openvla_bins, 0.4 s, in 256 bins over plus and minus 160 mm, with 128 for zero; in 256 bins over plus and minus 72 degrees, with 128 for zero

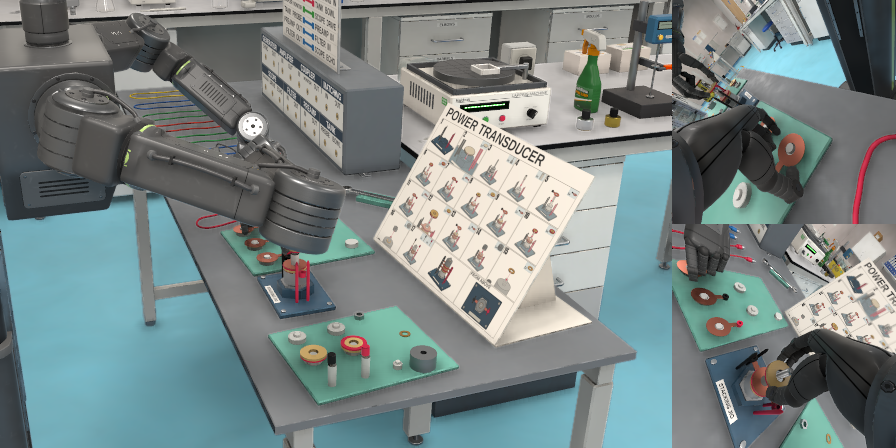R -72 34 1501, 0 92 39, 64 -29 71, 33, tips 13 16 104, 20 62 105, 5 63 105, -9 36 47, -18 35 43. L -183 10 1751, -2 91 41, -5 -41 91, 32, tips 13 -9 91, 13 -70 92, 6 -36 62, -8 -33 55, -18 -32 50. Base. Camera 753, 2 -91 -41

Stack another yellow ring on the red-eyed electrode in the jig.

128 140 134 128 128 128 59 128 128 128 128 128 128 128 128 128 128 128 128 128 128 128 128 129 129 128 128 128 100 128 128 128 128 128 128 128 128 128 128 128 128 128 128 128 128 128 128
